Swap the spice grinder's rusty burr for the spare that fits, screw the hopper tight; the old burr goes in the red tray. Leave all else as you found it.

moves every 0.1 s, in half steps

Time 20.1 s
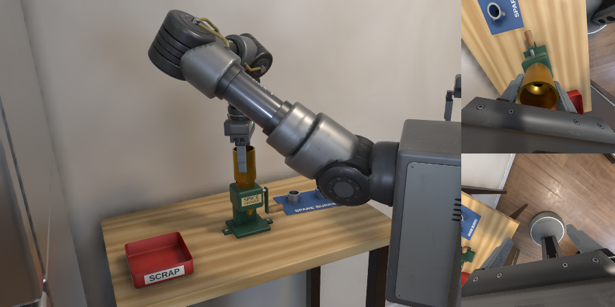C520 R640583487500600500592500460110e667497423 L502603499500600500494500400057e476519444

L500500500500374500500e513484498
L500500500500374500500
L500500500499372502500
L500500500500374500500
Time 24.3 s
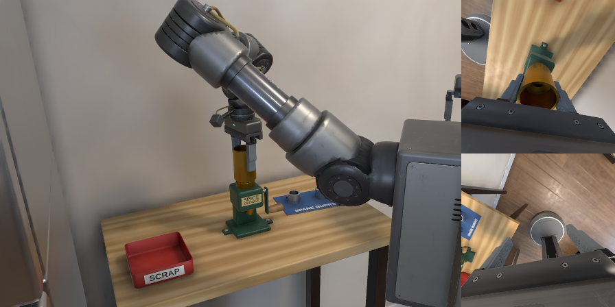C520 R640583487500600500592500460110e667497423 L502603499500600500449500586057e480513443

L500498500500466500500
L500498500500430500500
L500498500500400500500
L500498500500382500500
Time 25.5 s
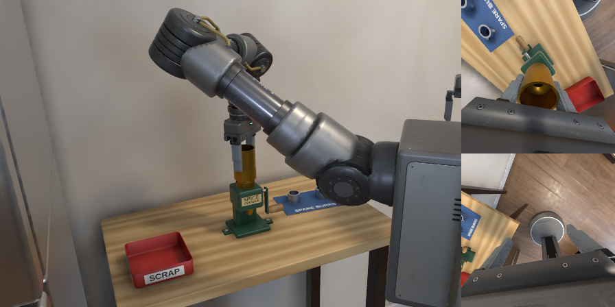C520 R640583487500600500592500460110e667497423 L502603499500600500461500408057e476519443

L500498500500374500500
L500498500500374500500e510488499
L500498500500374500500e518476497
L500498500500374500500
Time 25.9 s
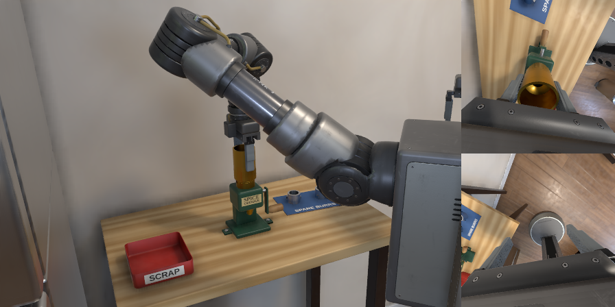C520 R640583487500600500592500460110e667497423 L502603499500600500547500412057e477517443

L500498500500374500500
L500496500500372500500
L500494500500372500500
L500494500500376500500
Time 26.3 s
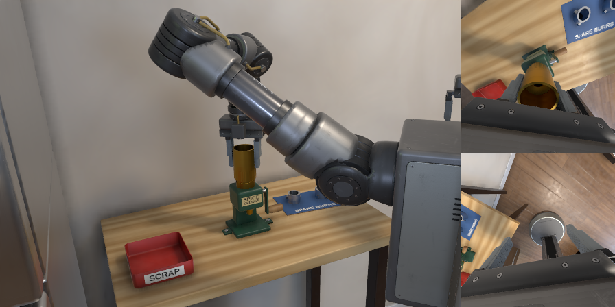C520 R640583487500600500592500460110e667497423 L502603499500600500598500482057e476518443

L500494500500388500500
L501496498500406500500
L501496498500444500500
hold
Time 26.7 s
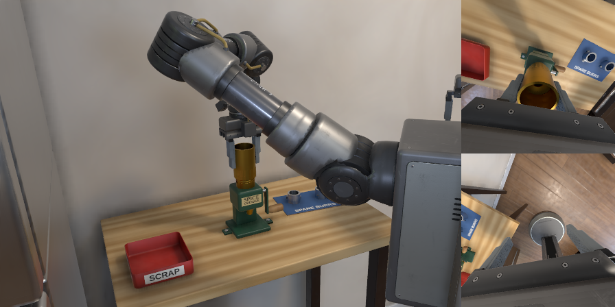C520 R640583487500600500592500460110e667497423 L502602499500600500590500544057e476520444

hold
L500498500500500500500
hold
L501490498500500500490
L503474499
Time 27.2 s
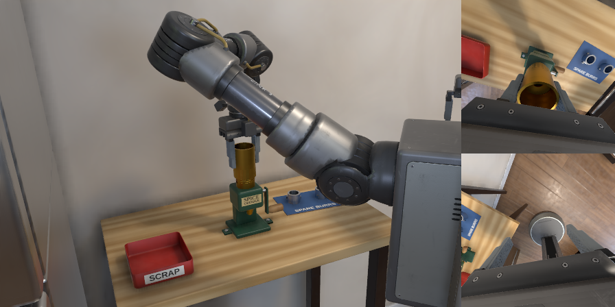C520 R640583487500600500592500460110e667497423 L502601499500600500589500546057e476519443

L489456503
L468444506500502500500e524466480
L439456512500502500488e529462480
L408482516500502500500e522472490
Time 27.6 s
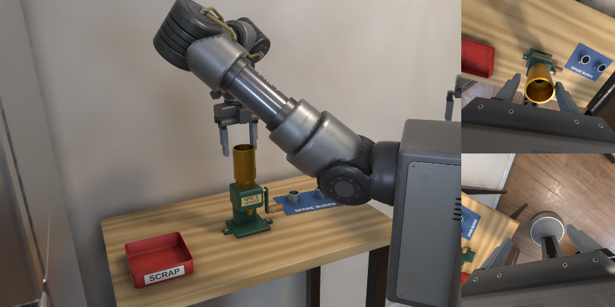C520 R641584487500600500592500460110e667497423 L499593502502600501590498543063e480514441

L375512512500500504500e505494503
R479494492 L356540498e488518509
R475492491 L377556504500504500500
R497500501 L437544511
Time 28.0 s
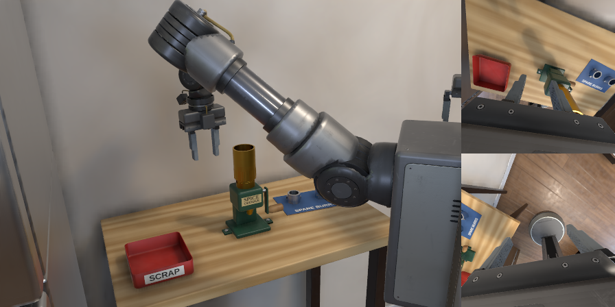C520 R638583486501600500592500461110e666497423 L474599503501600501590498544047e478516442

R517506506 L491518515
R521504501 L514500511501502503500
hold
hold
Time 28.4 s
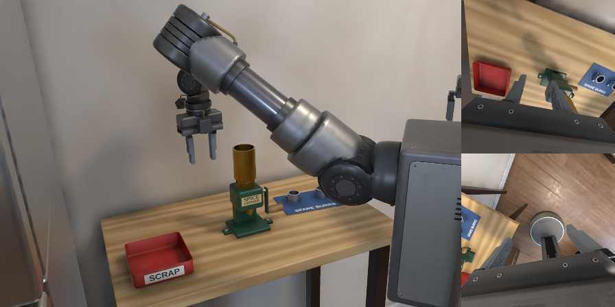C520 R642583487500600500592500460110e667497423 L474601506500600500590500543047e478517444

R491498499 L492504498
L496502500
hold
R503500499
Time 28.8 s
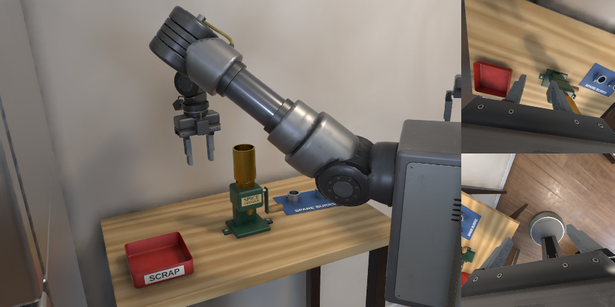C520 R640583487500600500592500460110e667497423 L473601506500600500591500543047e477517444

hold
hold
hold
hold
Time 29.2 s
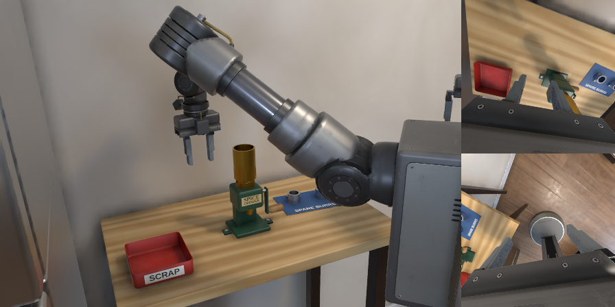C520 R640583487500600500592500460110e667497423 L473601506500600500590500543047e477517444

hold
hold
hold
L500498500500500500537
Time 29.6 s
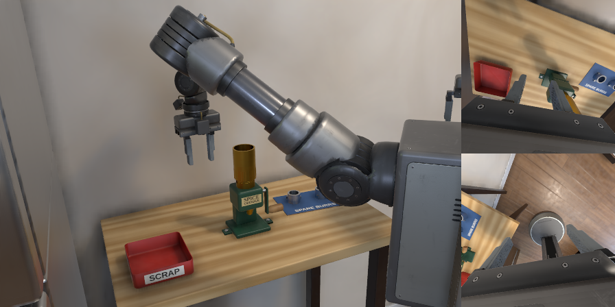C520 R640583487500600500592500460110e667497423 L473601506500600500590500543047e477517444

L500484500
L503466499500506500500
L508452498500538500500
L514448497500574500500
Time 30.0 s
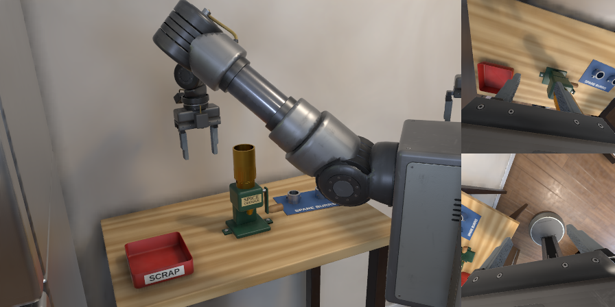C520 R640583487500600500592500460110e667497423 L473597506500600500592500539068e480514443

L525452494500598500500
L536462492500604500500e523472486
L544470490500606500500e515482483
L550476488500608500500e508490484
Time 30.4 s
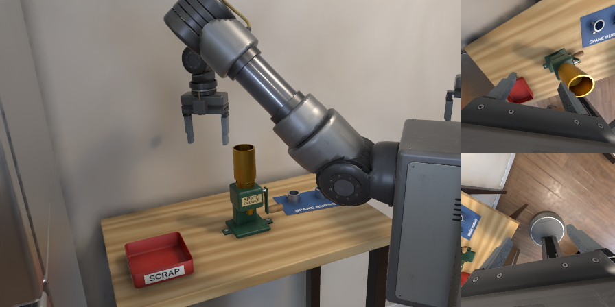C520 R640583487500600500592500460110e667497423 L479588504500600500596500472084e486508441

L553478486500610500500e512486484
L558480486500608500500e504492486
L559484485500608500500e505492489
L555490487500608500500e505492491
